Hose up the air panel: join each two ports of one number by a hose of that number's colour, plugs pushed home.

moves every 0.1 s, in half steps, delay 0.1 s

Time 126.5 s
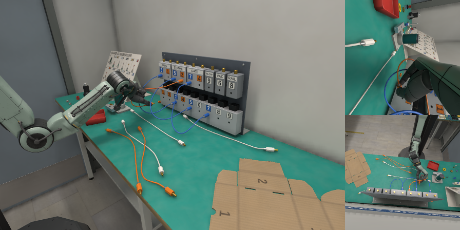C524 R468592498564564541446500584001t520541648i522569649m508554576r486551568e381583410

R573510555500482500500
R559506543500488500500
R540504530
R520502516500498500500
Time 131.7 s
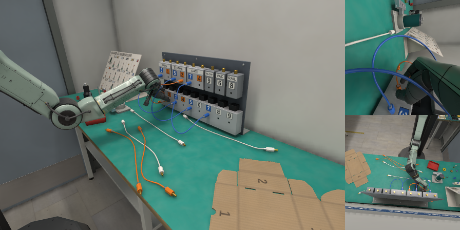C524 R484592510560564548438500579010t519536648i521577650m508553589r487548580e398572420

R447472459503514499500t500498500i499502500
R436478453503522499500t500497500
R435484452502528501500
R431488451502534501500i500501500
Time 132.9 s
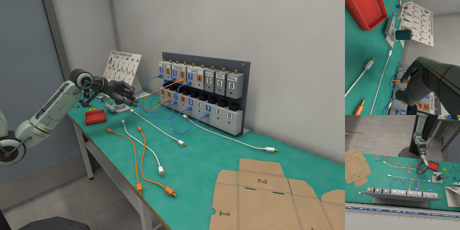C524 R450584476578563504498496600014t519533648i521579650m508553589r487548580e353590396

R556518431500536500500
R556518431500538500500
R556516431501538498500
R557516432501536498500
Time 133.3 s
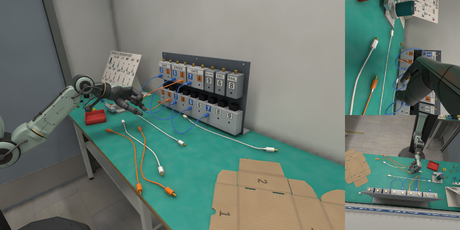C524 R462588459576563484525495597014t519533648i521579650m508553589r487548580e352590394

R557518432500536500500
R558518430502538501500
R560516431503538499500
R561518433501536498500
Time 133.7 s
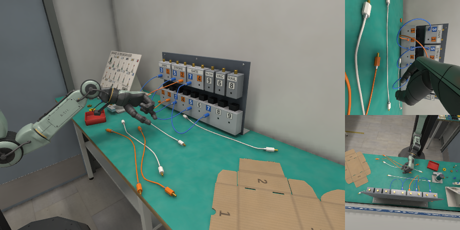C524 R475592441567564462554493584014t519533648i521579650m508553589r487548580e356590396

R565518439501536498500
R572520456500536500500
R577522484500532500500
R566520505500524500500
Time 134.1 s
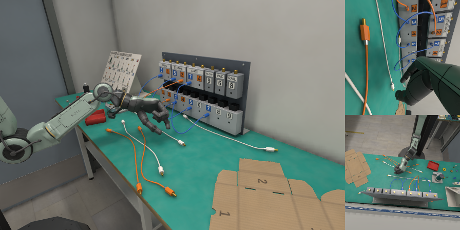C524 R490596429555564446574492566014t519533648i521579650m508553589r487548580e368588401

R546514519500514500500
R527506519
R511502511
hold
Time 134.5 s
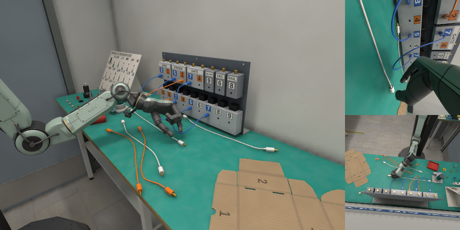C524 R498599431550564441580492559014t519533648i521579650m508553589r487548580e374586405

hold
hold
R505512491t500503500i500497500
R513524481500502500500t500505500i500496500
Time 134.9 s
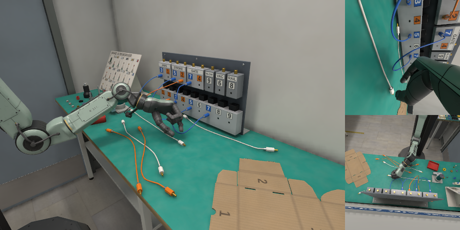C524 R498599432550564442580491559014t519533648i521579650m508553589r487548580e374586406

R515532478i500496500
R514532480t500504500i500496500
R507528486t500501500i500499500
R504520495t501505499i501494499m500500498r500500498
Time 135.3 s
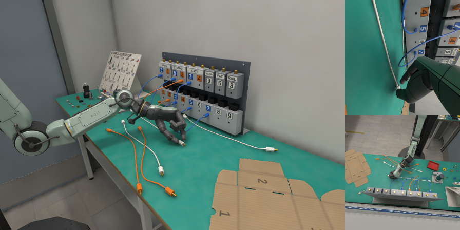C524 R501606427549564441581492558006t519538648i521574650m508553589r487548580e374586404

Rt500501500i500499500m500500501r500499500
R500504500t501502499i500497499m499500500r500500499
Rt502507498i501494498m500500497r500500498
Rt502510497i501491497r500500496
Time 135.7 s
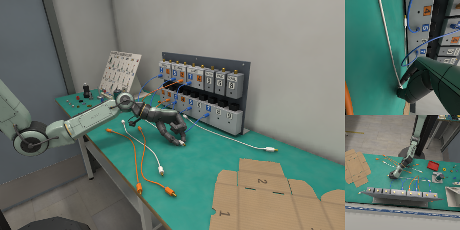C524 R502608427549564441581492559004t518539648i521571649m508553589r487548579e374586404

R500498500t503511497i502491497
R500482500500498500500t503511497i502490497m500500496r500500497
R497464497500494500500t502509498i501492498m500500496r500500497
R484450486500484500500t501504499i500496499r500500497
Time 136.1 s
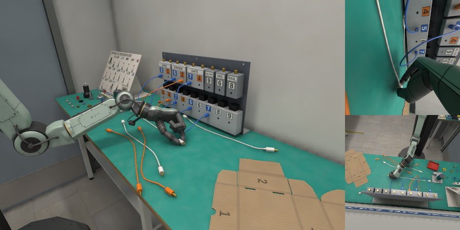C524 R502605427550564442580492560001t519541647i522570649m508553584r487548575e374586404

R471448474500472500500t501503499i500497499m500500496r500501497
R458462465498464499500t501504499i501495499r500501497
R451476460497462501500t501506498i501494498m500500496r500501497
R447482476497462501500t501508498i501493498m500500497r500501497
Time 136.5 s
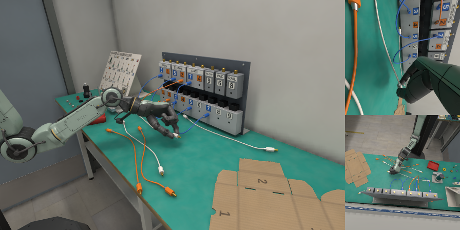C524 R493595420563564456562493578002t519541648i522570649m508553579r487549570e364589396

R449482500498462499500t501509498i501491497m500501497
R451482522498462499500t501511497i501490497r500502498
R458480538497462501500t501511497m500501498
R473482550497462501500t501512497i502489497
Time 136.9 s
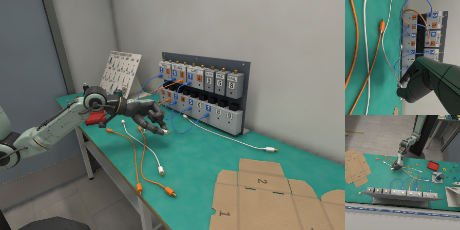C524 R484592423573563472540493591001t519541648i522569649m508554577r487551568e357590393

R489486553497462501500i502489496
R510494553497462501500i502488496
R530500552497462503500
R542504548499460504500
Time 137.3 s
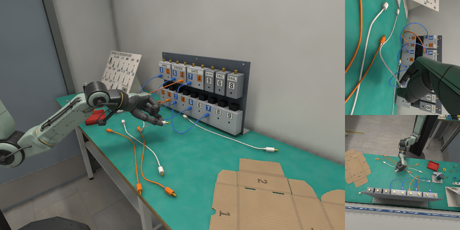C524 R484589436578562492513496599001t518541648i522569649m508554576r487551567e361589394

R546506543499460502500t502513496
R550508538499462502500
R551508536497462501500
R553506535498462499500
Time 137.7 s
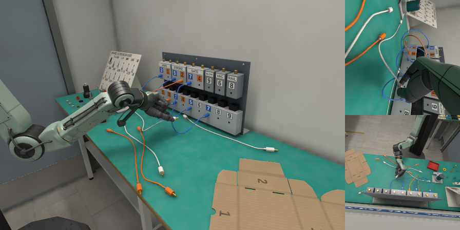C524 R494591446576563514483498599001t518542648i522569649m508554576r487551567e378585396

R553508535499462502500
R551508534499462502500
R549506533497464501500
R548506533497468501500
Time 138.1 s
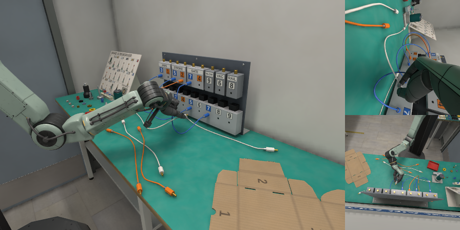C524 R507593456567564537453499588001t518542648i522569649m508554576r487551567e403573398

R544504531498472499500
R540504530500480500500
R534504528499490502500
R526504522499496502500
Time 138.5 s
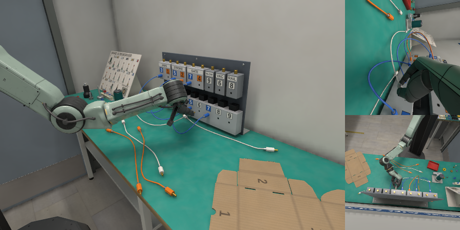C524 R515594462561564546440500580001t518542648i522569649m508554576r487551567e415564400

hold
R502500501t503511497i502490497
Rt502507498i501494498
Rt502505499i501496499
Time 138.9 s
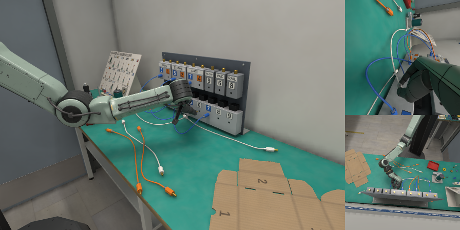C524 R517594464560565547439500579001t519542648i522569650m508554576r487551567e419559402

R502500501t502508498i501493498m500500501r500500501
R507500505498502499500t501510498i501490497
R510500508498504499500t501510497
R508500507r500500499
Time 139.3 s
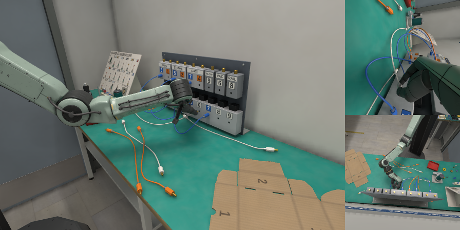C524 R518594465561565545440500580001t518542648i522570650m508554576r486551568e420559403

R505500504m500500499
R505500504
R505500504
R505498504t502509498i502491498
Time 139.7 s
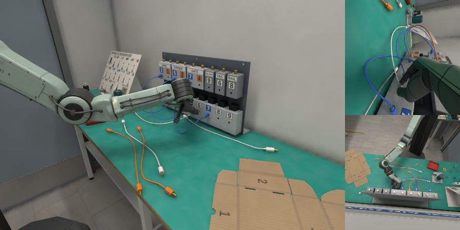C524 R519594466561565545440500580001t518542648i521570650m508554576r487551567e421558403

R505498504t502512497i502488496m500500501
R507500505t503518494i503482493
R511500506t503523492i503478491
R514500509t503526490i504475489
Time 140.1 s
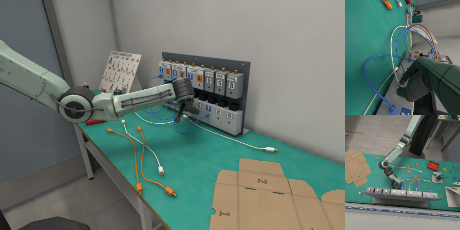C524 R520594467561565545440500580000t519542648i522569650m508554576r487551567e422557404

R515500512t504529488i505472487
R513500511t505532486i505469485m500500499
R512502513t504533486i501468484
R516502514501500498500
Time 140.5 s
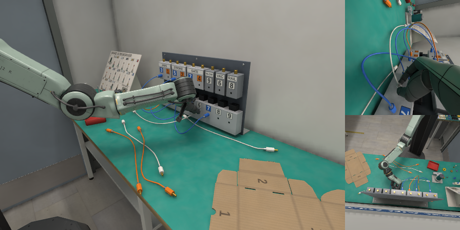C524 R522594468561565545440500580000t519543648i523569650m508554576r487551567e424554404

R518500515
R515502512
hold
R517502513
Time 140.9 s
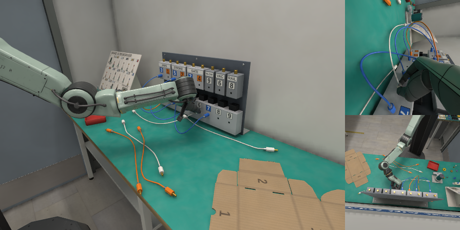C524 R522594468561565545440500580000t519543648i523568650m508554575r487551567e424553405

hold
hold
R509502505
R502500501
R497500497
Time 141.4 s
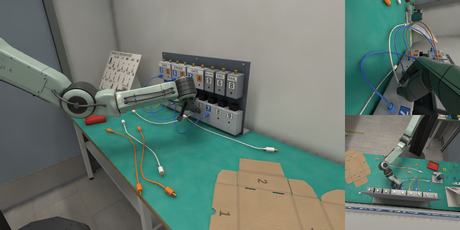C524 R522594468561565545440500580000t519543648i523568650m508554575r487551567e424554405

R495500496
Rt504524491i503477490m500500502r500499503
R497498497t502507497i500494497m500498509r500499506
Rt502494500i499506500m500500509r500500509
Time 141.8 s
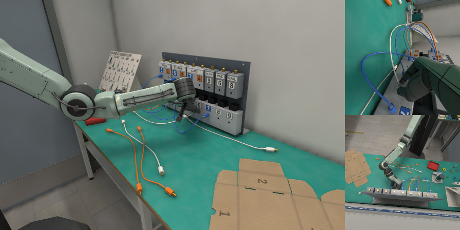C524 R522594468561565545440500580000t518543648i522569650m508554576r487551568e423555404

Rt502492501i499508500m500499511r500500508
Rt502492501i499508501r500499506
Rt501495501i499504501r500498504
Rt500499500m499500502
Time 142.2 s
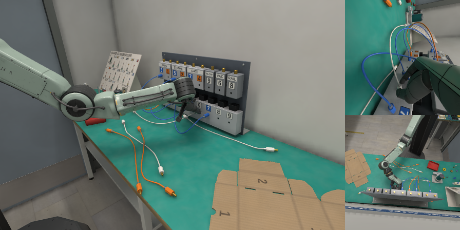C524 R521594467561565545440500580009t519537649i521576650m508553588r487550577e423555404

R498500499t500501500i500499500
R489488494
R478474483501502503500
R462470469502506507500
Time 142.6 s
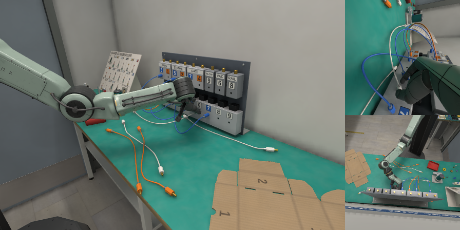C524 R520593467561565545440500580010t520536649i521577650m508552590r487549580e422556404

R450470458503512514500
R443476453504516518500
R439482452506520524500
R439490452507524528500
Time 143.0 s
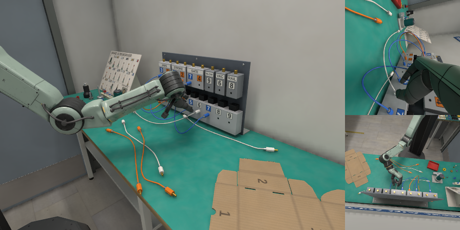C524 R508586457558570541449492586010t520536649i521577650m508552590r487549580e410568398

R440492450506524530500
R440492450507524528500
R440492450507524528500
R440492450506524530500
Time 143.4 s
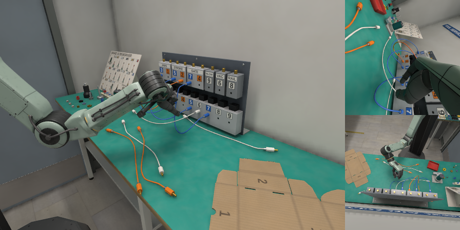C524 R494584446550580535469479593010t520536649i521577650m508552590r487549580e399576393

R440492450504524529500
R458496465503518520500
R484500486
R499502497
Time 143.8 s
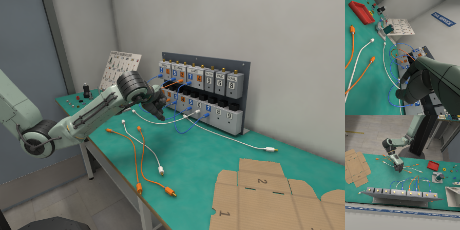C524 R483583437541586531488472595010t520536649i521577650m508552590r487549580e392580391

hold
hold
Rt500497501i500503501
Rt500485502i499517502
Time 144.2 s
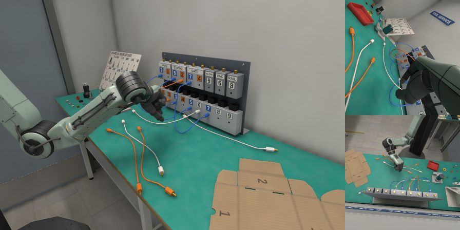C524 R483583437540586531487472595010t519536649i521577650m508552590r487549580e393580391

Rt499468502i498534501
Rt500461500i499540498
Rt501468498i500529497
Rt501479496i501517496
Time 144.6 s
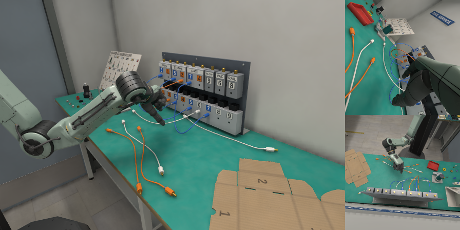C524 R483583437540586530487472595063t519501651i519614651m507553590r487549580e393580391

hold
hold
hold
hold
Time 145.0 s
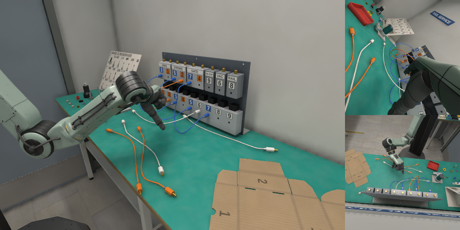C524 R483583437540586530487472595081t520487648i520622649m507553590r487549580e393580391

R475506521504510512500t500506501i500498500
R452514544506520524500t500510501i500494500
R445516556505524527500t500512501i500492500
R448514560505524527500t500511500i500492499
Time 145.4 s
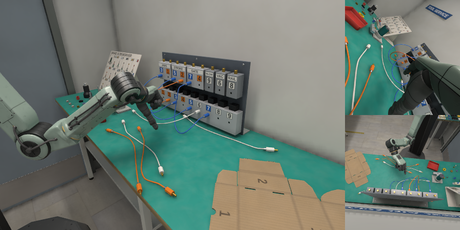C524 R475586445531591529503469595068t520496649i520615650m507553590r487549580e386583393

R450516560507524528500t499511500i499491500
R452518559507524526500t499511500i499490500
R452516561507524526500t500510496i500489496
R450516560507524526500t501511490i500489490
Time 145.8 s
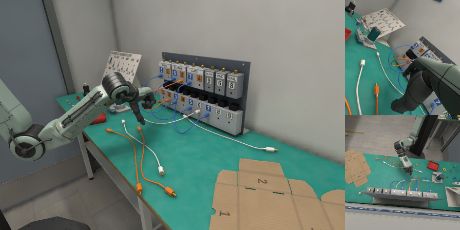C524 R465589456519594528525468591052t519508649i519605650m507553590r487549580e378585396

R451518558507524528500t502511484i502490485
R452518559507524528500i502491484
R452516559505524526500t501506489i502491490
R450516558505524526500t501507494i501491495
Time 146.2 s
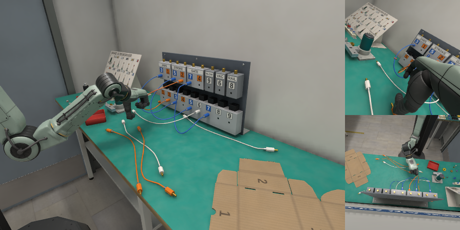C524 R452593471503595531550472582030t521521632i522589631m507553590r487549580e368588399

R450516560507524526500t501509496i501491499
R450518560507524526500t501510499i501495500
R454518560507524528500t500501501i500499499
R460520562507524528500t500504498i501491497m501500497r500500498
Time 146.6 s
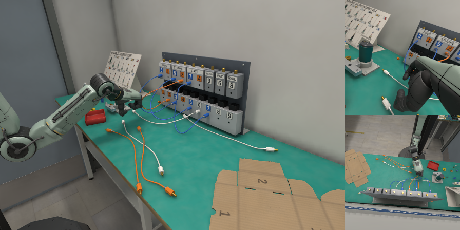C524 R441597485489593536570481569017t522531629i523581630m507553590r487549580e363589401

R471522566507524526500t500498500i500498500m501500500r500499500
R487522570507524526500t500503500r500500501
R512520564505524526500t500504499i500497500m500500501r500501500
R533516555504522523500t501511496i502490496m500500496r500500497
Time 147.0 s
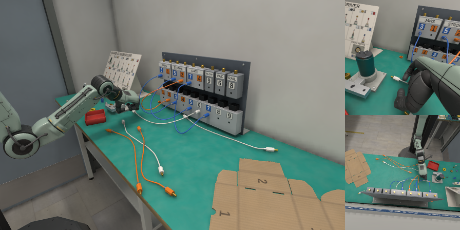C524 R437602500478588543584495555014t522532629i523578630m508552589r487549580e365588406

R538510542505514515500t500501500i500501500m499500500r500500501
R533506527504506506500r500499501
R519504511r500500502
R506500502500502500500m500500501
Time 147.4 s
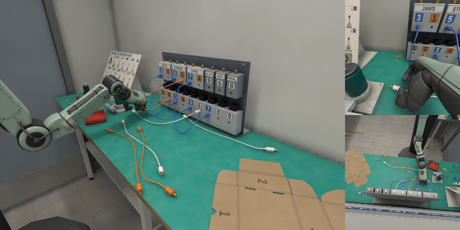C524 R444604507474585546587500549012t522534628i523578630m507552589r487548580e371586411

hold
hold
R496512505t500501500i500499500
R491524512500504500500t500505500i500496500
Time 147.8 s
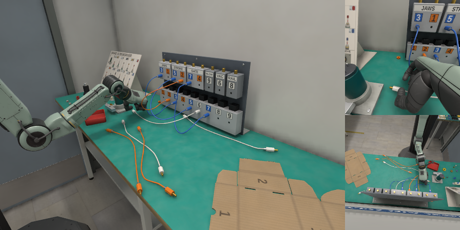C524 R443604507474585546587500548013t522534629i523579630m508552589r487548580e371586411

R488532515
R489534513501504498500i500496500
R495528509
R497518503t500501500
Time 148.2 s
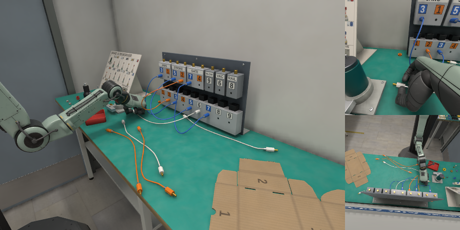C524 R441611510476585547589500546006t522538629i524575630m508552589r487548580e368586410

R498510499t500498499
Rt500501499i501496499m500500497r500500497
R500504500t500504498i501493497m500500496r500500496
Rt500504499i501494498
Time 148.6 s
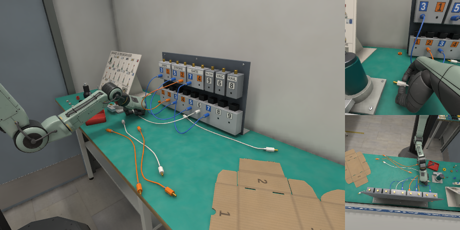C524 R441612510477585547589499546005t523539627i524573630m508552588r487549579e368586410

Rt500505498i501495498m500500496r500500496
R498500499t500506498i501495498m500500496
R498484499i501494498r500500497
R495466496499502502500t500505499i500495499m500500496r500501497
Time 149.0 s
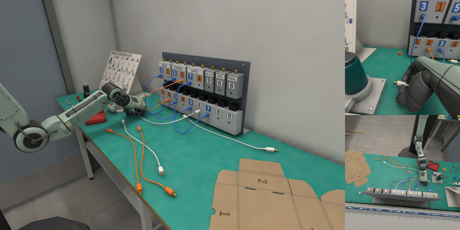C524 R441611510476585547589499546001t522541627i525570629m508552582r487549574e368587410

R477450483499510502500t500503500i500497500m500500496r500501497
R456444464500518500500r500501497
R439456445500522500500m500501497r500501497
R440470431500522500500t501505498i501495498
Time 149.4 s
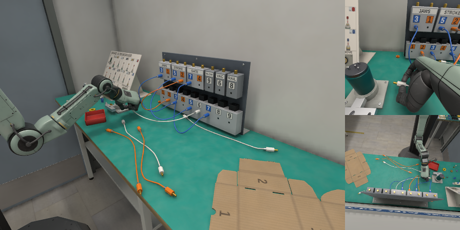C524 R433600503482585550594500535001t522541628i524570630m508553578r486550570e360589404

R476474421499524502500m500501498r500501498
R521470416499524502500t501506498i501494498r500501498
R548468418497524501500t501507497i501493497
R555468420497524501500t501508497r500501499
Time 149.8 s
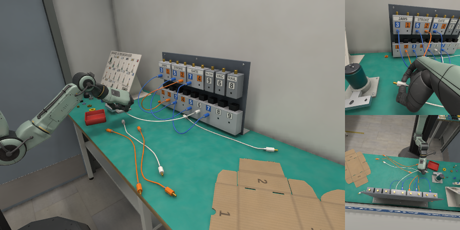C524 R433595487490585552598500519001t522541628i524569630m508554576r486551568e354590398

R558468424498526499500i501493496
R560466424498526499500
R560464424498526499500i501492497
R563466423497526501500
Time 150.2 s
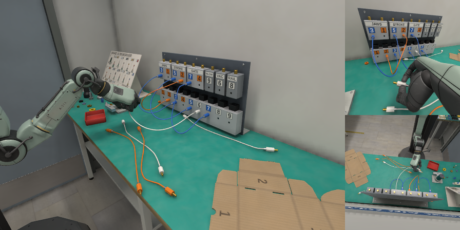C524 R448586468501585553600500498001t522541628i524569630m508554576r486552567e357590398

R563466423497526501500
R560464424498524499500
R560466424498524499500
R560466424498526499500
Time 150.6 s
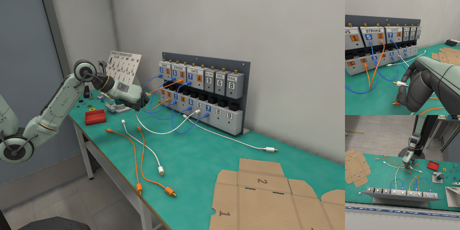C524 R459580454509585551598501482001t522541628i524569631m508554576r486552567e363589399

R560466424498526499500
R560464424498526499500
R560464424498526499500
R560466426498526499500
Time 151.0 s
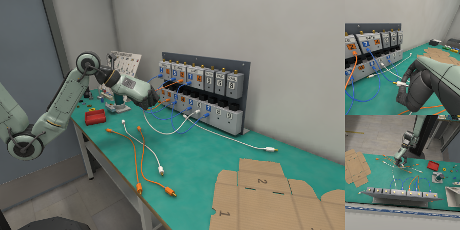C524 R475571435520585548592500461001t522541628i524569631m508554576r486552567e376586399

R563466429498526499500
R567466435498526499500
R578468452498526499500
R586472475498526499500
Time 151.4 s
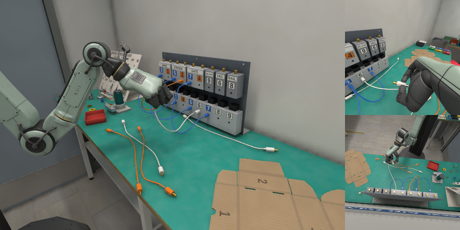C524 R490564421529586543583500444001t522541628i524569631m508554576r486552567e390581399

R592480504498526499500
R593486530498526499500
R591490549498526499500
R586496556498526499500
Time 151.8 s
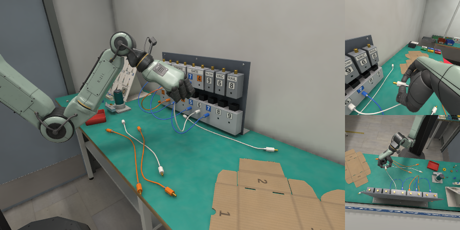C524 R509561423535586537572501431001t522541628i524569631m508554576r486552567e401574404

R583502557499524497500
R579510557499524497500
R573522557500522500500
R563530555500518500500
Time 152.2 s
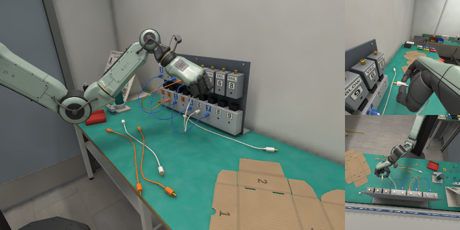C524 R527562435541586530558500419001t522541628i524569631m508554576r486552567e413562414

R548526543499510497500
R533514532499504497500
R516506519
hold
